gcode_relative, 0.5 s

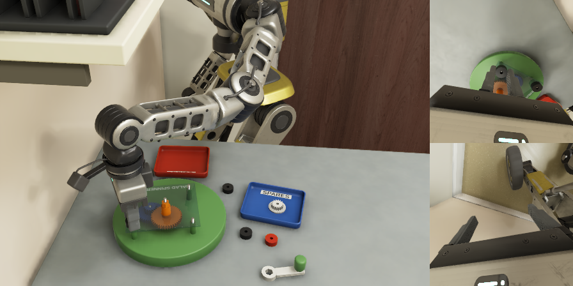R 42 -271 459, 0 0 -100, 0 100 0, 110. L 520 518 921, 0 -1 -100, -8 -100 1, 24. Base. Camera 660 1136 1532, -37 -73 -58, -89 45 0

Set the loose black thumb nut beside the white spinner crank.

T2 G91 G1 X-0.1 Y0.0 Z39.8 A0.0 B0.0 C0.0 S0.1
